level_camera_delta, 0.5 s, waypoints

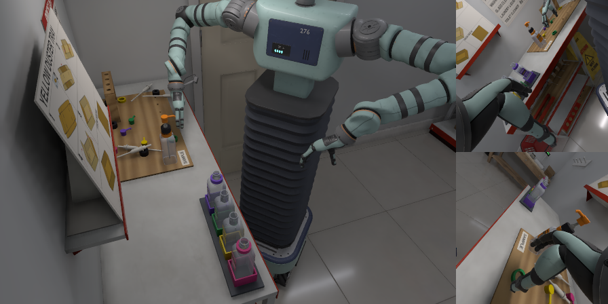R -177 773 1099, 0 100 0, 6 0 -100, 73, tips 13 -3 105, 18 82 105, 3 82 105. L 291 696 766, 0 100 0, 100 0 4, 81, tips 13 10 103, 18 -89 104, 3 -90 105. Base. Camera 879, 1 65 76, 100 -1 0

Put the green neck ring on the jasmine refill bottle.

R464524488500510500499t500500500i500500500m500500500 L500500500500500499500 B500500500
